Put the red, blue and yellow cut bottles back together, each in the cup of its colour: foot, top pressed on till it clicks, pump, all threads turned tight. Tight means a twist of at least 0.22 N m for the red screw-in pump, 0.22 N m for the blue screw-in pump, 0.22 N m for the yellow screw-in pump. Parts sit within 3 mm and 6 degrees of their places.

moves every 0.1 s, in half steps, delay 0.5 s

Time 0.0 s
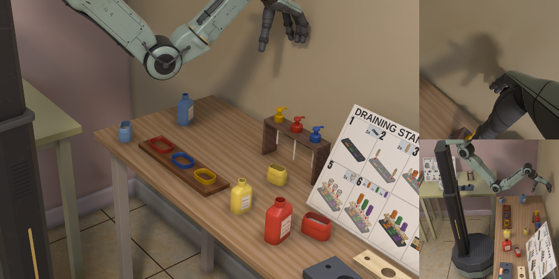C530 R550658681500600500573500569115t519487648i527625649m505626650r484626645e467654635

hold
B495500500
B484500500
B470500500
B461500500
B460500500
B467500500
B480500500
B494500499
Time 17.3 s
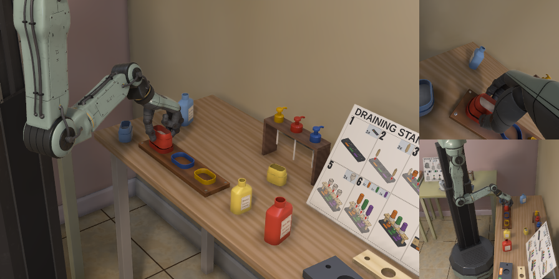C530 R464731669500600500579500561040t519526649i531584650m508585650r486551567e407677569

hold
Rt501515497i499492498m500493498
Rt500505499i500497499m500498499
Rt500499500i500501500m500501500
hold
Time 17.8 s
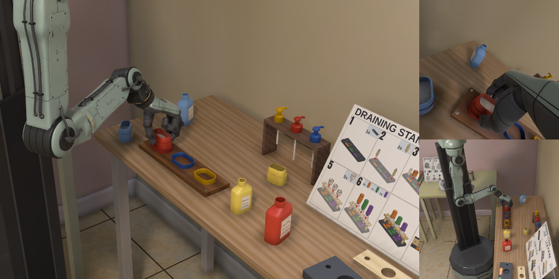C530 R464733669500600500579500561040t519526649i531584650m508585650r486551567e407677569

Ri500501500m500501500
Rt500499500i500501500m500501500
Rt500497500i500503500m500503500
Rt500494500i500508500m500507500r500499503
Rt500493500i500508500m500507500r500498507
Rt500496500r500497508
Rt500499500r500498507
Rr500500505
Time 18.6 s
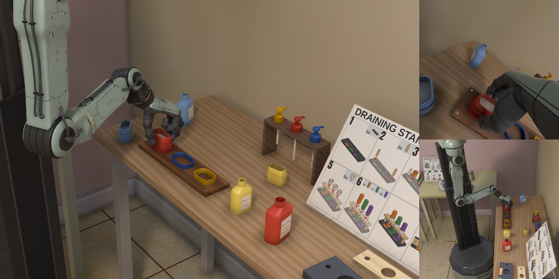C530 R464733669500600500579500561044t519524649i531586650m508587650r486551567e407677569

R500498500
R500488500r500500502
R500474500
R496452503
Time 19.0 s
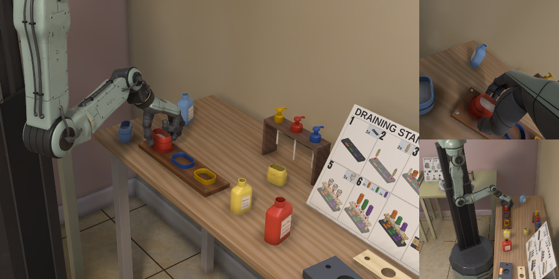C530 R464733669500600500579500561058t519517649i531594650m508594650r487549574e407677569

R490436506500504500500i499500500
R477444513500514500500
R465462524500524500500
R456480533500532500500
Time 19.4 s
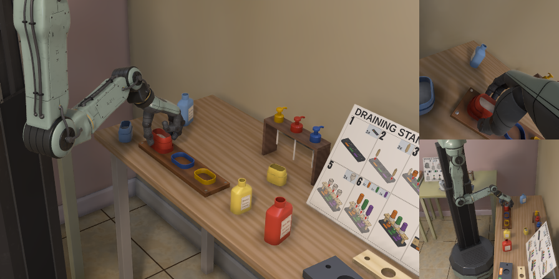C530 R464732669500600500579500561058t519517649i531595650m508594650r487549579e407677569

R450494535500534500500
R447502536499534502500
R447506536499536502500
R448508534497536501500
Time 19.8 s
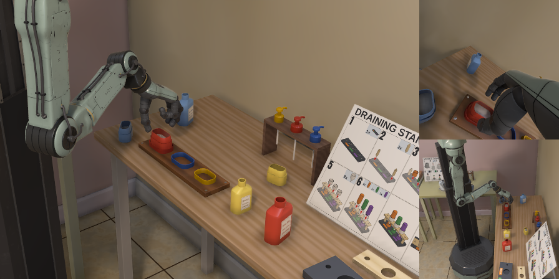C530 R460720671500600500584500555058t519517649i530595650m508594650r487548579e409677572

R448508534499534502500
R453508534499532502500
R457508530499528502500
R465506524500518500500
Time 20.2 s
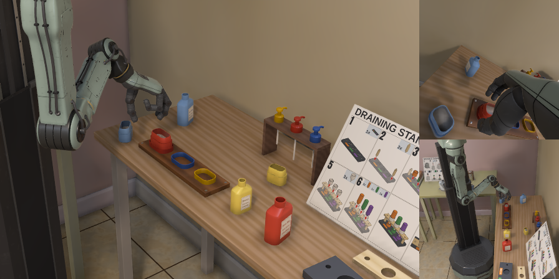C530 R450718678500600501594499534058t519517649i530595650m508594650r487548579e412678579

R475504518500508500500
R486500509
hold
hold
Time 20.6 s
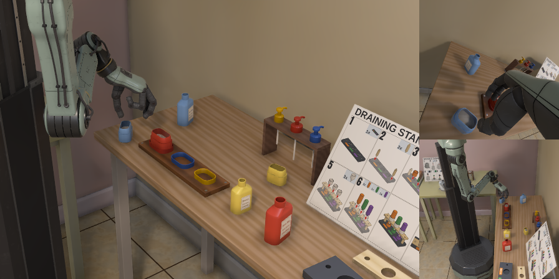C530 R439720686500600500600500508058t519517649i530595650m508594650r487548579e412677594

hold
R500510500
R500520500
R500534500
